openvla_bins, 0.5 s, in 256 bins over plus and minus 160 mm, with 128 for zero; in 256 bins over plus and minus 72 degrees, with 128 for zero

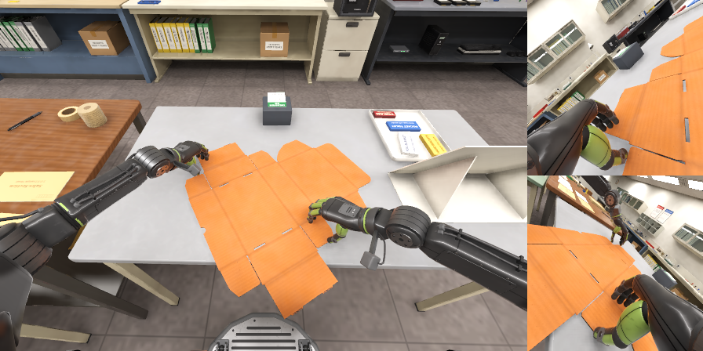R 159 142 613, -19 51 84, -73 -64 22, 55, tips 26 6 124, 21 77 125, 4 76 125, -12 77 122, -28 79 109. L -217 -38 766, 8 43 90, -31 87 -38, 44, tips 13 -17 125, 21 -76 125, 4 -76 125, -12 -77 122, -28 -79 109. Base. Head 0 50. Camera 1364, 0 -65 -76

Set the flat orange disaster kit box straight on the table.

155 102 151 128 136 138 84 128 132 127 128 128 128 128 128 128 128 128 128 128 128 128 128 151 111 127 133 134 130 129 128 127 128 128 128 128 128 128 128 128 128 128 128 128 129 128 128 128 128
